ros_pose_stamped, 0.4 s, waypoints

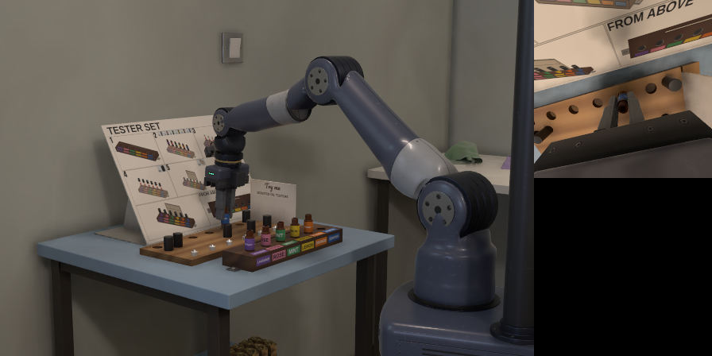R 636 -281 850, 10 -3 -99, -31 -95 0, 19. Base. Camera -87 1387 1240, 34 -93 -16, -94 -34 0
pose: {position: {x: 0.6358, y: -0.2812, z: 0.8495}, orientation: {x: 0.987, y: -0.155, z: 0.051, w: 0.006}}
gripper: {position: 0.0186}
base: {forward: 0.0000, left: 0.0000, turn_left: 0.000}

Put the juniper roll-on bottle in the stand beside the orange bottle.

pose: {position: {x: 0.6354, y: -0.2812, z: 0.8556}, orientation: {x: 0.987, y: -0.155, z: 0.052, w: 0.007}}
gripper: {position: 0.0000}
base: {forward: -0.0001, left: -0.0002, turn_left: -0.001}
